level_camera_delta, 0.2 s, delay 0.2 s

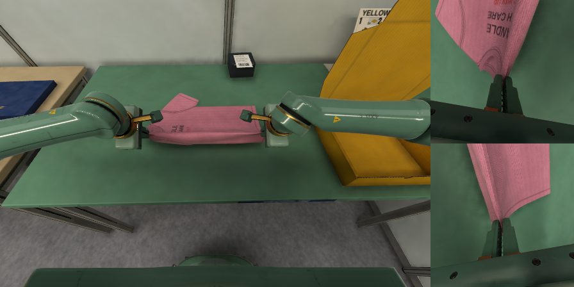R 159 415 341, 0 87 49, -2 -49 87, 5. L -225 415 334, -1 87 49, 2 49 -87, 4. Base. Head 0 54. Camera 502, 0 81 58, 100 0 0

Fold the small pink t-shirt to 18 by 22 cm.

R500520471500500500501 L499520472500500500501 E499500
